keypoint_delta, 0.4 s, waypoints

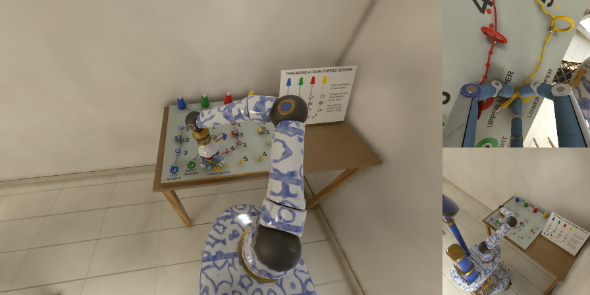R -26 644 412, 29 94 -15, 1 -17 -99, 12, tips 0 -14 132, 13 7 132, -12 8 132. Base. Head -6 51. Camera 1427, 0 78 62, 100 0 0

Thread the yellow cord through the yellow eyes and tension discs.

R500501500500501505500500496t500498502i501500500m498499501 B500500500 E501500
